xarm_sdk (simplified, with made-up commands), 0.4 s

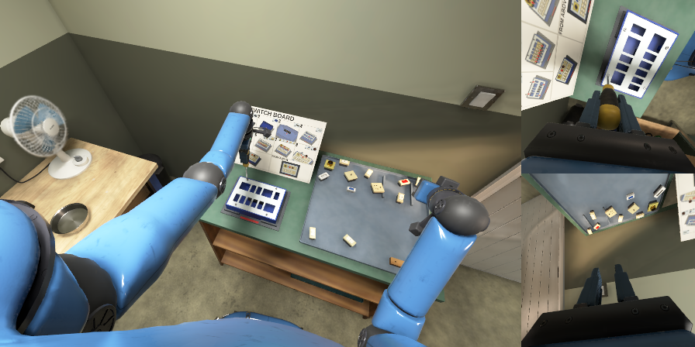R 542 -359 410, 75 -23 -62, 29 96 0, 26. L 698 209 220, 0 0 -100, -100 -3 0, 30. Base. Camera 103 16 945, 58 13 -80, 21 -98 0
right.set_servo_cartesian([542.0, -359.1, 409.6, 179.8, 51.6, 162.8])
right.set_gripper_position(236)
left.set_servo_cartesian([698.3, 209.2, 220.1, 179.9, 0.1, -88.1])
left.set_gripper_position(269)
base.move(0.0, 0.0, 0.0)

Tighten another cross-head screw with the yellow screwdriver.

right.set_servo_cartesian([541.9, -359.2, 409.5, 179.8, 51.6, 162.8])
left.set_servo_cartesian([698.2, 209.0, 212.9, 180.0, 0.1, -99.8])
left.set_gripper_position(2)
base.move(-0.2, -0.1, 0.0)
